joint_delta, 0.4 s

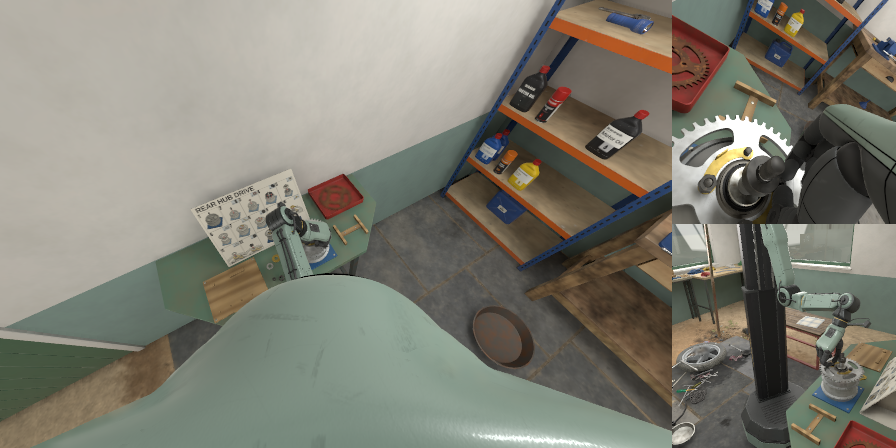R joints -19 10 92 -33 -104 90, 546 51 142, -1 9 -100, 21 -97 -9, 0, tips 22 41 129, 24 68 131, 8 52 82, -13 49 73. Torso joints 827. Base. Head -3 58. Camera 98 -4 992, 53 -3 -85, -5 -100 0

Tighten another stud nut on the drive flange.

R501538450510438618501t501509496i501491495m500501496r500502495 B500500500
